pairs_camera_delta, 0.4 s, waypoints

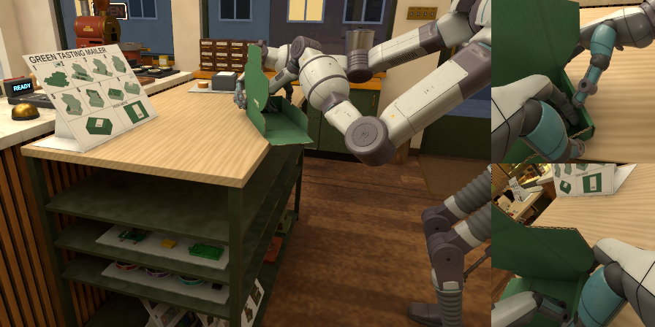R 48 -262 1420, 45 75 -48, -89 42 -17, 101, tips 19 -2 153, 30 119 155, 7 121 154. L 137 -228 1427, 20 68 71, 96 -26 -2, 27, tips 22 -33 153, 30 -81 155, 6 -81 155. Base. Camera 1240, 1 -92 -39

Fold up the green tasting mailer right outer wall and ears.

R: position x=-3 y=+3 z=+9 rotation rx=-4.3 ry=-9.8 rz=-0.8 grip=-4 thumb thumb_x=+2 thumb_y=-1 thumb_z=+0 index index_x=+0 index_y=+0 index_z=+0 middle middle_x=-1 middle_y=-9 middle_z=+0 | L: position x=-2 y=+0 z=+0 rotation rx=+0.2 ry=+0.3 rz=+0.0 grip=-17 thumb thumb_x=-2 thumb_y=-12 thumb_z=-3 index index_x=+0 index_y=+1 index_z=-1 middle middle_x=+0 middle_y=+1 middle_z=+0 | base forward=+0 left=+0 turn_left=+0.0
